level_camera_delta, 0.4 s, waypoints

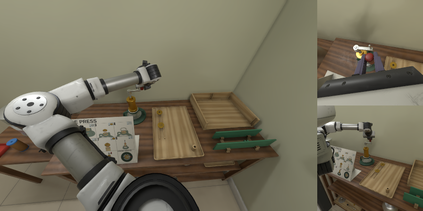R -109 362 572, -37 67 65, 87 0 49, 21. Base. Camera 704, 0 69 73, 100 0 0

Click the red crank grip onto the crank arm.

R471504549501500500479 B500500500
